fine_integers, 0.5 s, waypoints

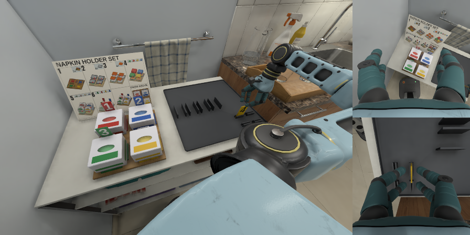R 207 -614 117, 9 20 -97, 91 -42 0, 20, tips 19 -18 131, 19 18 131, -19 18 131, -19 -18 131. L 445 30 610, 64 -7 -77, -4 -100 6, 112, tips 19 66 131, 19 -66 131, -19 -66 131, -19 66 131. Base. Head -41 49. Camera 110 -54 506, 49 -43 -75, -66 -75 0
20715,-61393,11650,-25352,-16165,-2863,2009,1861,-1809,13121,1857,1820,13126,-1857,1796,13108,-1857,-1788,13089,44489,2995,61028,28935,-220,10412,11170,1857,6610,13105,1857,-6609,13104,-1857,-6610,13103,-1857,6613,13102,0,0,0,-7213,8502

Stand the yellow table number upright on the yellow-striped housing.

20741,-61333,8118,-25348,-16163,-2857,2085,1861,-1805,13123,1857,1873,13112,-1857,1788,13113,-1857,-1838,13079,44509,3019,61037,28936,-222,10414,11170,1857,6610,13105,1857,-6610,13103,-1857,-6610,13103,-1857,6613,13102,-2,-21,-5,-7208,8501
